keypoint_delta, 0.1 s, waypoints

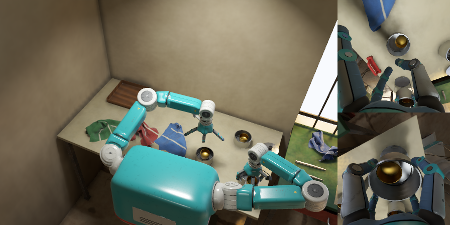R 400 1337 867, 0 100 0, -100 1 8, 92, tips 0 -49 123, 53 0 123, 0 56 124, -53 0 123. L 184 1262 1066, 0 100 0, 18 0 98, 13, tips 0 13 123, 96 0 109, 0 -13 123, -96 0 109. Base. Camera 1460, 0 71 71, 100 0 0

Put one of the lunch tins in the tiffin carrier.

R500510501485500499515500497t500522496i464498493m500464495r536498493 L500499500500501496501501505t500499500i500500500m500500500r500500500 B500500501
